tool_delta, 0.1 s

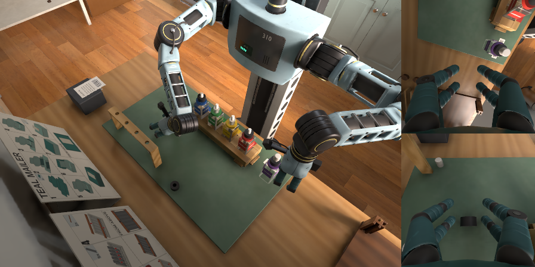R -157 814 603, -50 70 51, 71 0 70, 49, tips 19 -32 131, 19 33 131, -19 33 131, -19 -33 131. L 239 633 290, 0 100 1, 47 -1 88, 30, tips 18 23 131, 19 -23 131, -19 -24 132, -19 23 131. Base. Camera 1659, 0 83 56, 100 -1 0

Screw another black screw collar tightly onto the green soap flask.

R498500498501507501501t500500500i500501500m500500500r500500500 L500500500500500500501t500501500i500499500m500500500r500501500 B500500500
